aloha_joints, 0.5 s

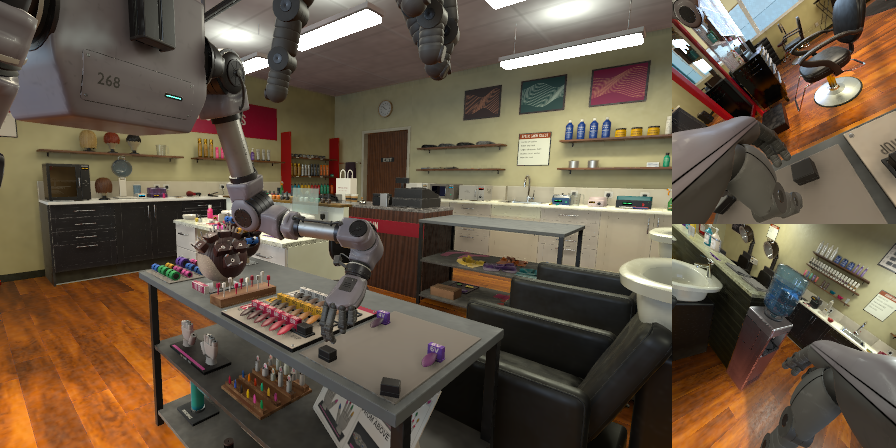R joints 39 21 114 -151 109 -166, 541 -209 504, 6 12 -99, 100 3 7, 96, tips 15 -12 123, 26 105 124, 5 106 125, -16 106 122, -40 102 103. L joints -5 21 92 58 -94 -97, 313 299 68, -4 -1 -100, 15 99 -1, 42, tips 15 -18 125, 23 -75 126, 5 -75 125, -11 -40 65, -27 -38 59. Torso joints 603. Base. Camera 639 -451 431, -40 91 -13, 91 41 1
[-0.082, 0.361, 1.605, 1.006, -1.644, -1.691, 0.44, 0.015, -0.018, 0.125, 0.023, -0.075, 0.126, 0.005, -0.075, 0.125, -0.011, -0.040, 0.065, -0.027, -0.038, 0.059, 0.682, 0.363, 1.985, -2.637, 1.905, -2.899, 1.00, 0.015, -0.012, 0.123, 0.026, 0.105, 0.124, 0.005, 0.106, 0.125, -0.016, 0.106, 0.122, -0.040, 0.102, 0.103, 0.603, 0.000, 0.000, 0.000]

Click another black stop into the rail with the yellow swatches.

[0.182, 0.158, 1.366, 0.803, -1.557, -1.573, 0.44, 0.015, -0.018, 0.125, 0.023, -0.075, 0.126, 0.005, -0.076, 0.125, -0.012, -0.040, 0.065, -0.027, -0.037, 0.059, 0.682, 0.364, 1.984, -2.635, 1.904, -2.898, 1.00, 0.015, -0.012, 0.123, 0.026, 0.105, 0.124, 0.005, 0.106, 0.125, -0.016, 0.106, 0.122, -0.040, 0.102, 0.103, 0.603, 0.000, 0.000, 0.000]
